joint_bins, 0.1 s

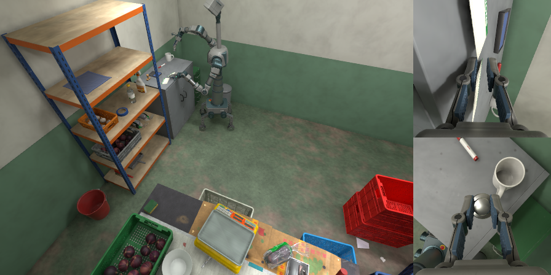R joints 151 -24 137 100 -103 -62 99, 586 -279 223, 53 19 -83, 35 -94 1, 23. L joints 25 14 -10 115 -154 63 87, 616 154 26, 85 -37 -37, 34 -14 93, 14. Torso joints 298. Base. Camera 185 2451 1419, -1 -67 -74, -100 1 0

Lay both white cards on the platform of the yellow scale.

128 128 128 128 128 128 128 0 126 129 129 130 128 129 128 37 128 128 128 128
